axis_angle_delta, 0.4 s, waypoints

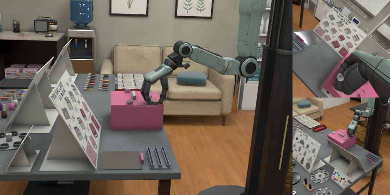R 507 104 137, 1 0 -100, 99 16 1, 30, tips 23 30 149, 27 82 150, 5 78 150, -16 75 145. Base. Camera 698 1608 577, -10 -96 -27, -100 9 4

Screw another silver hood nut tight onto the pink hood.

position: 0.0 -0.1 -0.4; rotation: 0.00 0.00 1.00 12.7; gripper: 2.2; thumb: -0.3 0.2 0.0; index: 0.0 -0.7 0.0; middle: 0.0 -0.5 0.0; ring: 0.0 -0.2 0.0
base: 0.0 0.0 0.0
